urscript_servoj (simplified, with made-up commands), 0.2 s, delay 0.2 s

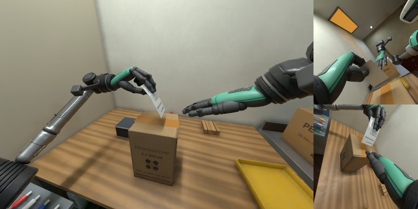R joints 75 56 -25 129 89 -96 22, 404 -151 258, 4 4 -100, 74 67 6, 29, tips 56 104 74, 27 143 97, 5 153 102, -17 144 97, -40 122 85. L joints 76 31 -34 80 142 -74 -56, 503 32 340, -18 -83 -53, 12 51 -85, 0, tips 16 -48 122, 25 -59 127, 5 -58 127, -10 -43 56, -22 -42 51. Torso joints 204. Base. Head 1 13. Camera 174 2 437, 92 2 -40, 2 -100 0
right: servoj([1.3053, 0.9721, -0.4340, 2.2491, 1.5592, -1.6745, 0.3848])
right: rq_move(177)
right: set_thumb([0.056, 0.104, 0.074])
right: set_index([0.027, 0.143, 0.097])
right: set_middle([0.005, 0.153, 0.102])
right: set_ring([-0.017, 0.144, 0.097])
right: set_little([-0.040, 0.122, 0.085])
left: servoj([1.3177, 0.5359, -0.6011, 1.4009, 2.4719, -1.2890, -0.9790])
left: rq_move(255)
left: set_thumb([0.016, -0.048, 0.122])
left: set_index([0.025, -0.059, 0.127])
left: set_middle([0.005, -0.058, 0.127])
left: set_ring([-0.010, -0.043, 0.056])
left: set_little([-0.022, -0.042, 0.051])
set_torso([0.204])
set_base([0.000, 0.000, 0.0000])
set_head([0.0196, 0.2347])

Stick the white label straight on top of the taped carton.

right: rq_move(176)
right: set_thumb([0.055, 0.104, 0.075])
right: set_index([0.027, 0.143, 0.098])
right: set_ring([-0.017, 0.144, 0.098])
right: set_little([-0.039, 0.122, 0.085])
left: servoj([1.2848, 0.4813, -0.6120, 1.3948, 2.4424, -1.2996, -1.0703])
left: set_thumb([0.014, -0.035, 0.123])
left: set_index([0.022, -0.045, 0.121])
left: set_middle([0.005, -0.045, 0.121])
left: set_ring([-0.011, -0.043, 0.056])
left: set_little([-0.021, -0.041, 0.051])
